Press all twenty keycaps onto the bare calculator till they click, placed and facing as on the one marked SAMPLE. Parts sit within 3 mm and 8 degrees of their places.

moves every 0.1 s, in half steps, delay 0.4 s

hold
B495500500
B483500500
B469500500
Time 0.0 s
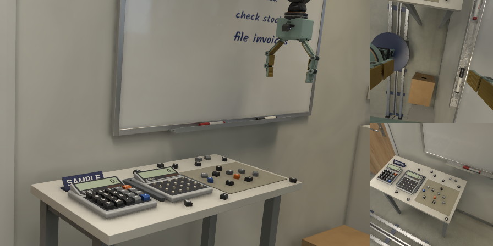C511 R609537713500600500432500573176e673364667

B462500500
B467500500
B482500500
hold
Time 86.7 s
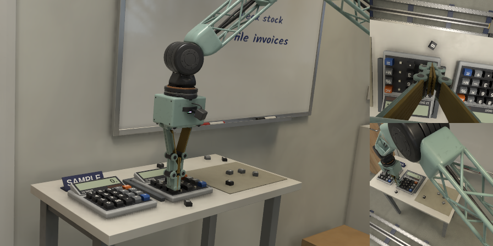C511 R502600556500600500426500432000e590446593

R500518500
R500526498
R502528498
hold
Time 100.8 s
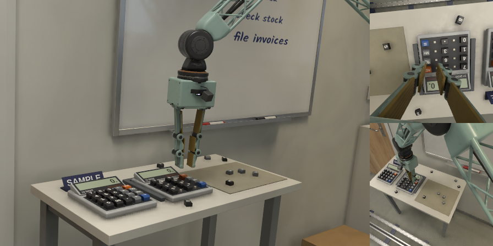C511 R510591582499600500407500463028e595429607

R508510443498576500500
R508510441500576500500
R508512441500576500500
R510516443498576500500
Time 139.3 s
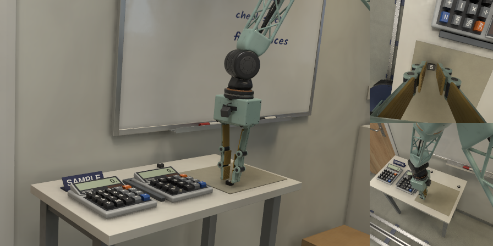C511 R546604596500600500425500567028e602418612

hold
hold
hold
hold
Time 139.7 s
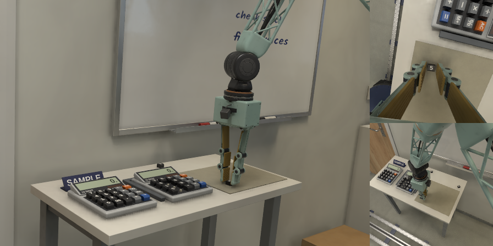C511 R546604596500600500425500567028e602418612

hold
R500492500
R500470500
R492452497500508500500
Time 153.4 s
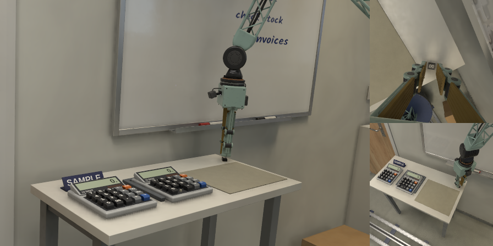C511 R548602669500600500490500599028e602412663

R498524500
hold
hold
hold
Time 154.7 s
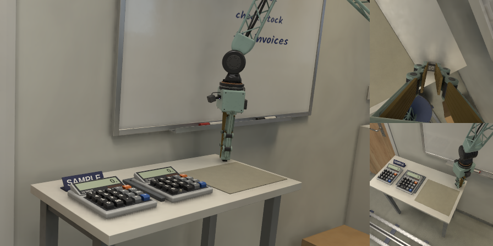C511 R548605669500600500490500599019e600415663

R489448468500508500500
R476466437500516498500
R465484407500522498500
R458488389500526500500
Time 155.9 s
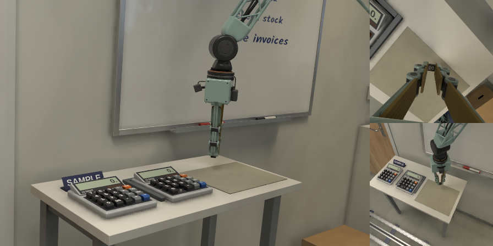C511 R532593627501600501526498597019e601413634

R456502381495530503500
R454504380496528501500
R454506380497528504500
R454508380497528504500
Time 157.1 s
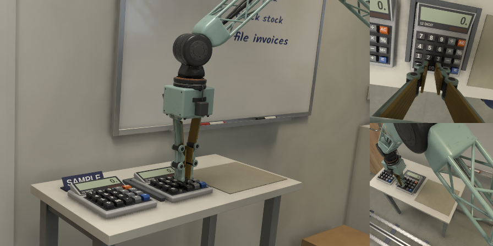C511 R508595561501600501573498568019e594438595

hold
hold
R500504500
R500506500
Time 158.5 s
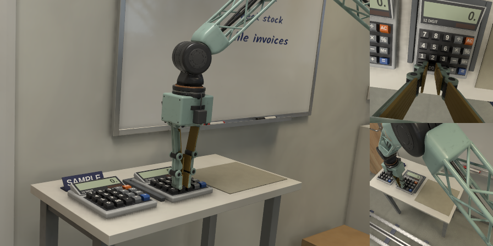C511 R507600561500600500574500568019e592441595

hold
R500498500
R500490500
R500488500
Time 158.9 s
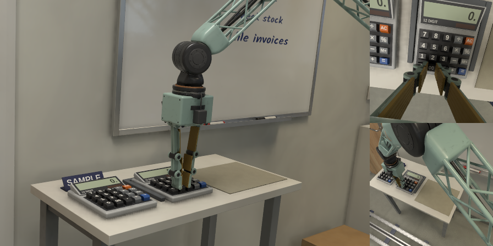C511 R507600561500600500574500568027e592441595

hold
hold
hold
hold
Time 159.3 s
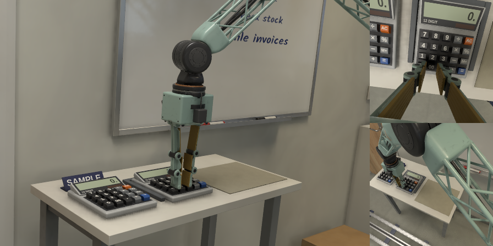C511 R507598561500600500574500568028e593439595

R500500500500500500472
hold
hold
hold
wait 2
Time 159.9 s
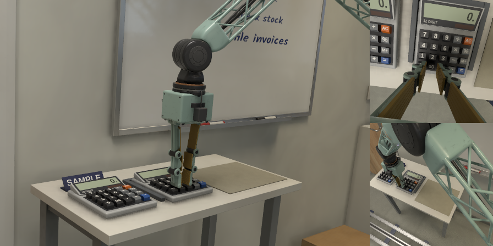C511 R507598561500600500574500568028e593439595

R500502502
R498506502
R498510502
R498514500
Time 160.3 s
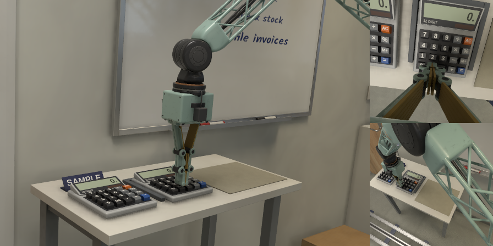C511 R507598561500600500574500568000e593439595

R500516500
R500522500
R500524500
R500526500
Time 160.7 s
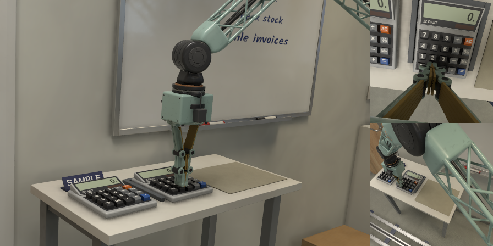C511 R507600561500600500574500568000e592441595

hold
hold
R500504500
R497488504
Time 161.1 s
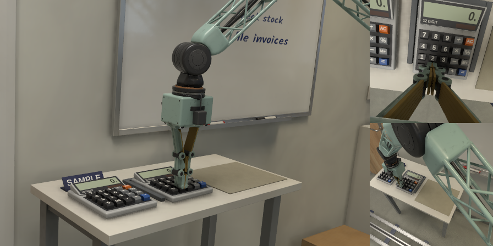C511 R507600561500600500574500568000e592441595

R482486519
R468494533
R473510530
R490516510
R500520500
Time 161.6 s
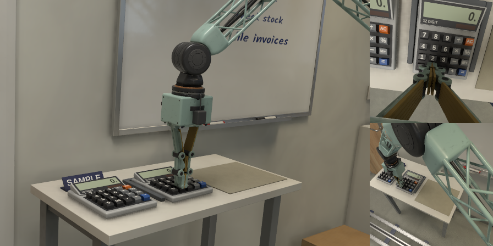C511 R507599561500600500574500568000e592440596

R500526498
R500526498
R500526498
hold
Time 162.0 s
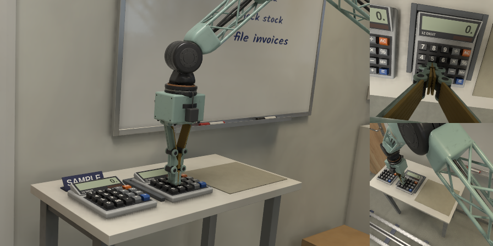C511 R502600566500600500574500568000e590443598

hold
R500504498
R498488502
R483486517
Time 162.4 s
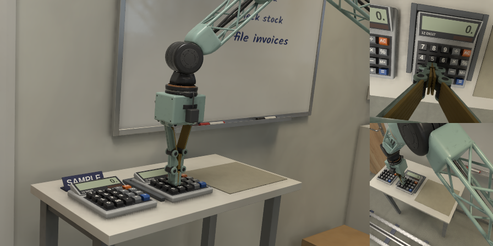C511 R502600566500600500574500568000e589443598

R470496533
R473512528
R490518510
R500518498
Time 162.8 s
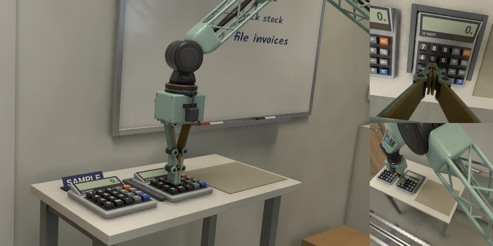C511 R501598567500600500574500568000e590442599

R502526498
R502528498
hold
hold
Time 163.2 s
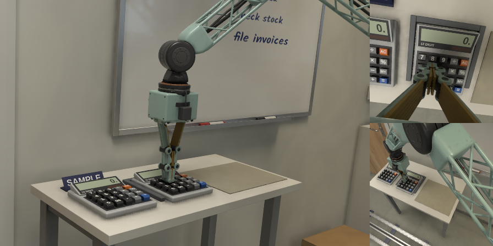C511 R498600571500600500574500568000e587445602

R500504498
R498488502
R483486517
R470494533
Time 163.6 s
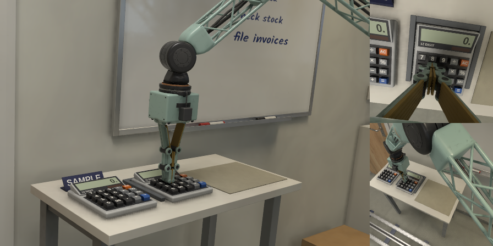C511 R498600571500600500574500568000e587445601

R475510528
R490516512
R500518500
R502526498
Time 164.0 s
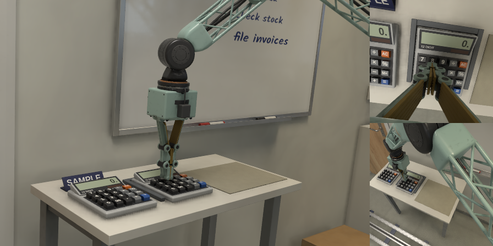C511 R495599574500600500574500568000e586446604

R502526498
hold
hold
R500504498
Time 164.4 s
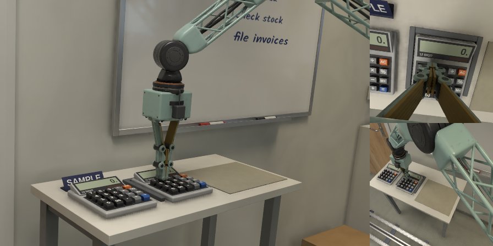C511 R493600576500600500574500568000e585447605

R506488503
R527484521
R548488541
R551498547
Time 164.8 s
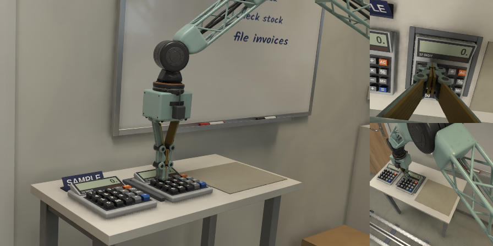C511 R493600576500600500574500568000e585447605

R542506540
R523510522
R509514508
R500520500
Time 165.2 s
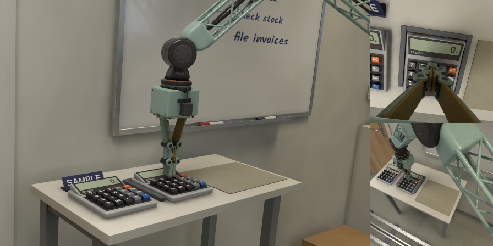C511 R501598583499600500574501568000e589439608

R500524498
R500526498
hold
hold
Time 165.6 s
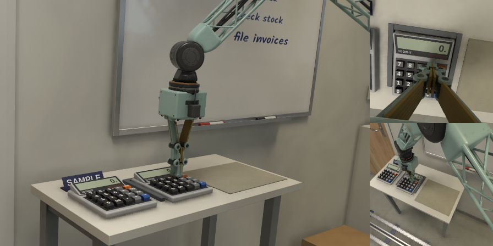C511 R504600586499600500574501568000e589437610

R500504498
R503488496
R518486479
R530494465
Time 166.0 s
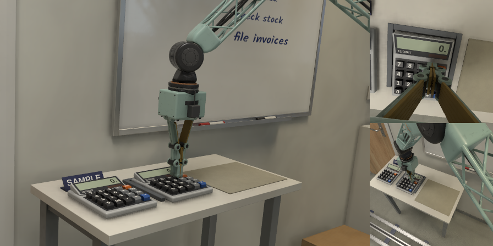C511 R504600586500600500574500568000e589438610

R525508472
R510516490
R500520500
R500524500
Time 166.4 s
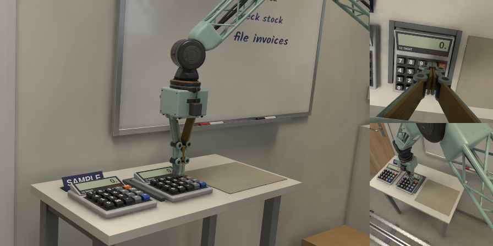C511 R507599582500600500574500568000e591435607

R500526500
hold
hold
R500504500
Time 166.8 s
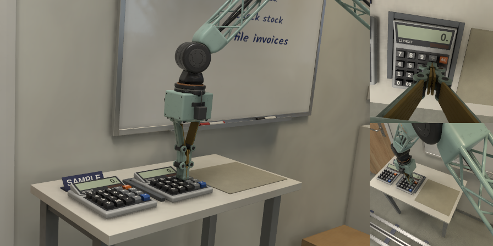C511 R508600580500600500574500568000e591436606

R503488496
R518486481
R532494467
R527510472
R510516490
R500520500
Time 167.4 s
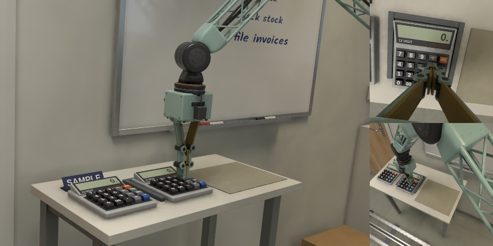C511 R509599580500600500574500568000e592434606

R500524500
R500526500
hold
hold
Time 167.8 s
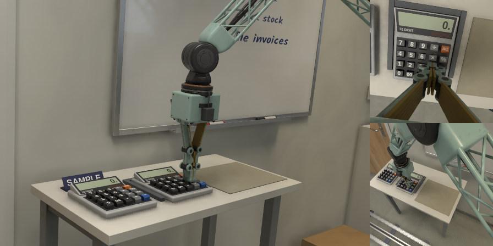C511 R513600575500600500574500568000e593434603

R500504500
R503488496
R518486481
R530494467
R525510472
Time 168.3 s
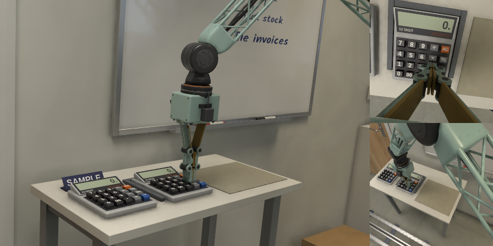C511 R513600575500600500574500568000e594434603

R508514489
R500520500
R500526502
R500528502
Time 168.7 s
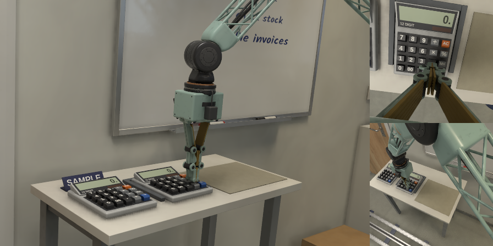C511 R517599571500600500574500568000e596432600

hold
hold
R500504502
R500486502
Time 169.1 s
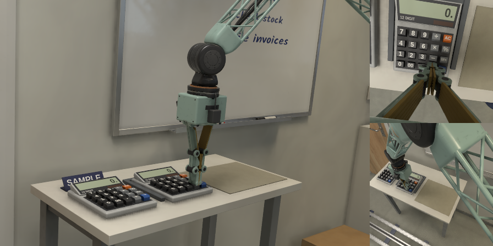C511 R517600570500600500574500568000e596432600

R500484502
R500488500
hold
hold
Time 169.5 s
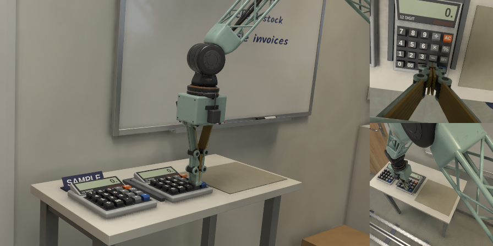C511 R517600570500600500574500568000e596432600

hold
hold
R500464500500500500540
R500428500500500500540
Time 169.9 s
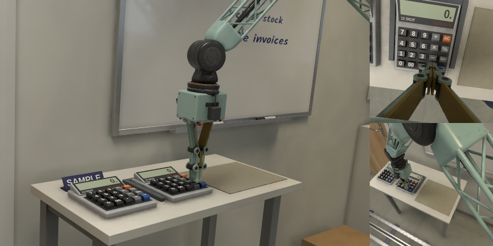C511 R517598570500600500574500568000e596431600

R500398500500500500540
R500398500500500498540
R500414500500500498540
R500432500
R498466500
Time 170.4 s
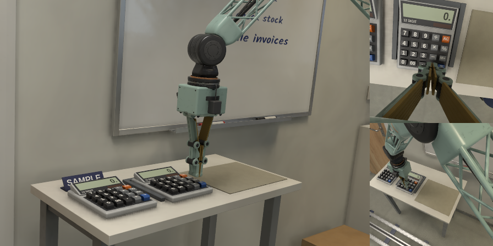C511 R518588570499600500574501568014e601423602

R500488500
hold
hold
hold
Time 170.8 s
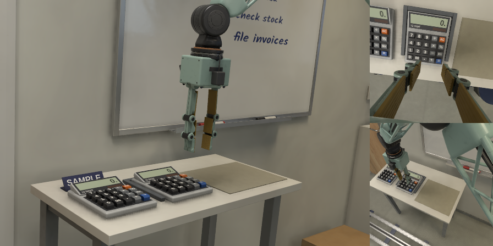C511 R517572570499600500574501568061e606416604

hold
hold
hold
hold
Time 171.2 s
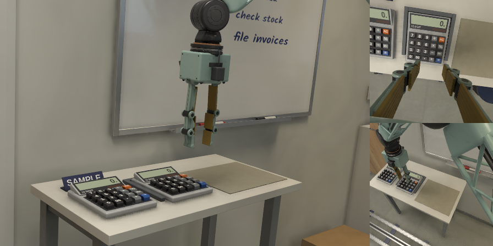C511 R517571570500600500574500568061e606416604

hold
hold
hold
hold
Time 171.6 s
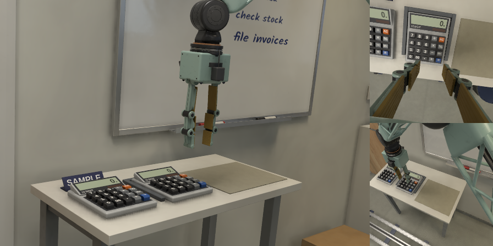C511 R517571570500600500574500568061e606416604

hold
hold
hold
hold
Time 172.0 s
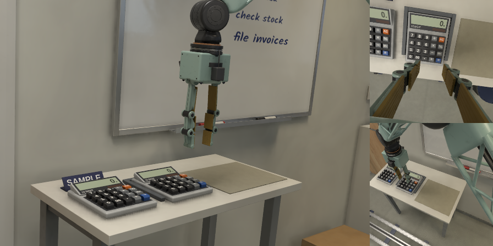C511 R517571570500600500574500568061e606416604

done
